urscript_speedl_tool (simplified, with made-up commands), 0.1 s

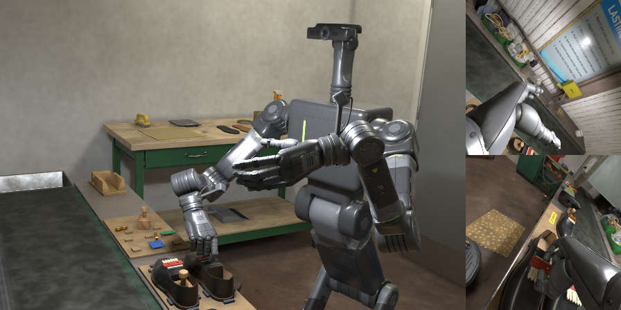R -46 616 1292, 4 100 2, 46 0 -89, 11, tips 18 28 107, 18 64 109, 7 45 63, -10 43 56, -22 42 50. L 51 243 1002, -83 12 54, 49 -29 82, 96, tips 15 12 123, 21 -106 124, 4 -106 125, -13 -107 122, -28 -104 102. Base. Camera 688, 1 24 97, 100 -4 0

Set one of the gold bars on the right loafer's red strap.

right: speedl(in_tool([0.000, 0.000, 0.000, 0.00, 0.00, 0.00]), a=5)
right: rq_move(211)
right: set_thumb([0.000, 0.000, 0.000])
right: set_index([-0.001, 0.001, -0.009])
right: set_middle([0.000, 0.000, 0.020])
right: set_ring([0.000, 0.000, 0.000])
right: set_little([0.000, 0.000, 0.000])
left: speedl(in_tool([0.000, 0.000, 0.000, 0.00, 0.00, 0.00]), a=5)
left: rq_move(0)
left: set_thumb([0.000, 0.000, 0.000])
left: set_index([0.000, 0.000, 0.000])
left: set_middle([0.000, 0.000, 0.000])
left: set_ring([0.000, 0.000, 0.000])
left: set_little([0.000, 0.000, 0.000])
set_base([0.000, 0.000, 0.00])
